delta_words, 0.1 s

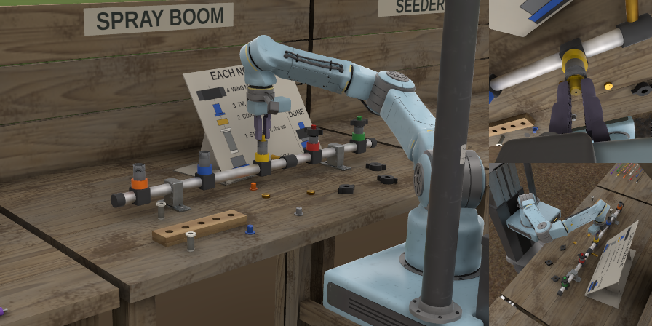R 44 424 1788, 1 100 0, 86 -1 51, 12. Base. Camera 1375, 0 27 96, 100 -1 0

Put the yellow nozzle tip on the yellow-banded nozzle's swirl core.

R down 2 ccw 1 open 15 B500500500
